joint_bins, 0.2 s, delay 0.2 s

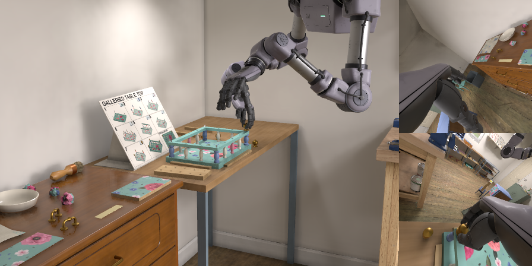R joints -23 42 107 75 -86 -101, 222 -368 112, 0 -1 -100, -30 95 -1, 19, tips 15 30 124, 22 65 125, 5 63 125, -11 40 59, -27 38 54. L joints 0 8 130 155 87 -164, 466 288 316, 12 33 -93, -88 -40 -26, 96, tips 15 12 123, 26 -105 124, 5 -106 125, -16 -106 122, -40 -102 103. Torso joints 667. Base. Camera 910 1766 604, -21 -95 -23, -98 22 -1

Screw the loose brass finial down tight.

98 132 142 101 196 206 10 129 129 128 128 128 128 128 127 128 128 129 127 128 128 128 128 128 128 128 128 128 255 128 128 128 128 128 128 128 128 128 128 128 128 128 128 128 128 128 128 128
